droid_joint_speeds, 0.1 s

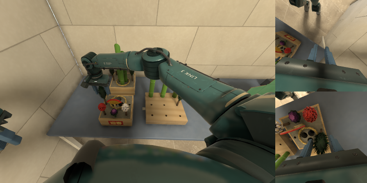R joints 86 -2 -102 46 -85 79 -104, 570 8 197, 0 0 -100, 46 89 0, 56. L joints 100 71 -85 133 -77 98 -118, 319 259 345, 0 0 -100, 1 100 0, 24. Torso joints 488. Base. Head -22 46. Camera 104 -30 637, 65 -26 -72, -38 -93 0

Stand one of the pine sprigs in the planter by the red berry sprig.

[-0.01, 0.00, -0.01, 0.01, -0.01, -0.02, 0.01, 0.40, 0.00, 0.00, 0.00, 0.00, 0.00, 0.00, 0.00, 0.78, 0.000, 0.000, 0.000, 0.00, 0.00, 0.00]
